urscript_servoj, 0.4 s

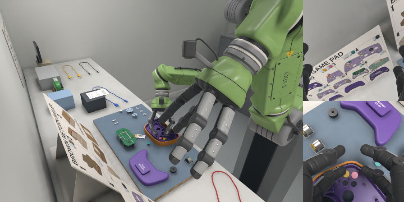R joints -3 -29 60 70 70 -104 54, 470 -26 85, 18 61 -77, 96 -28 0, 21, tips 18 -19 147, 18 18 147, -18 19 147, -18 -20 147. L joints 23 7 57 93 118 161 167, 554 361 401, 64 12 -76, -16 -94 -29, 126, tips 18 74 147, 18 -74 147, -18 -74 147, -18 74 147. Torso joints 765. Base. Camera 654 596 622, -19 -84 -51, -98 22 0
servoj([-0.0506, -0.5052, 1.0474, 1.2140, 1.2184, -1.8188, 0.9510]) # right
rq_move(212) # right
set_thumb([0.018, -0.019, 0.147]) # right
set_index([0.018, 0.018, 0.147]) # right
set_middle([-0.018, 0.019, 0.147]) # right
set_ring([-0.018, -0.020, 0.147]) # right
servoj([0.4018, 0.1254, 0.9978, 1.6282, 2.0567, 2.8029, 2.9229]) # left
rq_move(0) # left
set_thumb([0.018, 0.074, 0.147]) # left
set_index([0.018, -0.074, 0.147]) # left
set_middle([-0.018, -0.074, 0.147]) # left
set_ring([-0.018, 0.074, 0.147]) # left
set_torso([0.765])
set_base([0.000, 0.000, 0.0000])

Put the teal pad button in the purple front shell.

servoj([-0.2047, -0.5772, 1.0717, 1.2943, 0.7777, -1.5008, 1.4115]) # right
set_ring([-0.018, -0.019, 0.147]) # right
servoj([0.4013, 0.1273, 0.9953, 1.6281, 2.0575, 2.8015, 2.9242]) # left
set_base([0.000, 0.000, 0.0001])
